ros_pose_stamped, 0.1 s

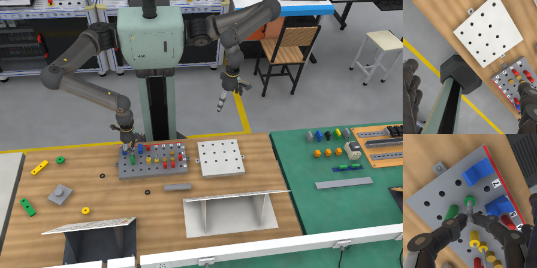R 450 -144 108, 0 -1 -100, -88 48 0, 3, tips 0 -11 144, 23 82 143, 0 9 146, -23 79 144. L 405 329 354, 0 0 -100, 72 -69 0, 126, tips 0 76 145, 23 -74 147, 0 -74 147, -23 -74 147. Base. Camera 1440 21 1379, -63 12 -77, 13 99 4
right_pose: {position: {x: 0.4502, y: -0.1445, z: 0.1078}, orientation: {x: 0.512, y: -0.859, z: 0.002, w: 0.003}}
right_gripper: {position: 0.0026}
right_thumb: {thumb_x: 0.0000, thumb_y: -0.0109, thumb_z: 0.1439}
right_index: {index_x: 0.0230, index_y: 0.0821, index_z: 0.1435}
right_middle: {middle_x: 0.0000, middle_y: 0.0093, middle_z: 0.1457}
right_ring: {ring_x: -0.0230, ring_y: 0.0789, ring_z: 0.1445}
left_pose: {position: {x: 0.4048, y: 0.3294, z: 0.3544}, orientation: {x: -0.919, y: -0.394, z: 0.000, w: 0.000}}
left_gripper: {position: 0.1261}
left_thumb: {thumb_x: 0.0000, thumb_y: 0.0757, thumb_z: 0.1449}
left_index: {index_x: 0.0230, index_y: -0.0741, index_z: 0.1465}
left_middle: {middle_x: 0.0000, middle_y: -0.0741, middle_z: 0.1465}
left_ring: {ring_x: -0.0230, ring_y: -0.0741, ring_z: 0.1465}
base: {forward: 0.0000, left: 0.0000, turn_left: 0.000}

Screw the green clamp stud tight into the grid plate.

right_pose: {position: {x: 0.4501, y: -0.1446, z: 0.1082}, orientation: {x: 0.293, y: -0.956, z: 0.004, w: 0.001}}
right_gripper: {position: 0.0000}
right_thumb: {thumb_x: 0.0000, thumb_y: 0.0117, thumb_z: 0.1309}
right_index: {index_x: 0.0230, index_y: 0.0805, index_z: 0.1443}
right_middle: {middle_x: 0.0000, middle_y: -0.0256, middle_z: 0.1236}
right_ring: {ring_x: -0.0230, ring_y: 0.0786, ring_z: 0.1445}
left_pose: {position: {x: 0.4045, y: 0.3295, z: 0.3539}, orientation: {x: -0.919, y: -0.394, z: 0.000, w: 0.001}}
base: {forward: 0.0000, left: 0.0001, turn_left: 0.000}
